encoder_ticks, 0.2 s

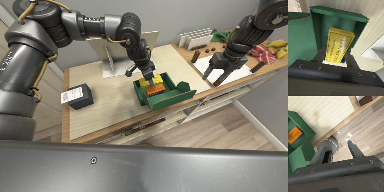R joints 126 43 -120 116 -75 21 -21, 471 -320 213, 0 0 -100, 0 -100 0, 72. L joints 100 9 -100 100 -64 3 110, 510 -19 137, 9 -29 -95, 95 32 -1, 57. Torso joints 747. Base. Head 2 57. Camera 120 3 579, 54 2 -84, 4 -100 0
3476,2541,681,3371,1194,2282,1808,72,3186,2155,913,3181,1324,2079,3304,57,747,0,0,2048,2072,2702

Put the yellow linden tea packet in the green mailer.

3476,2538,682,3372,1194,2283,1812,72,3177,2116,918,3155,1325,2069,3312,54,747,0,0,2048,2072,2702
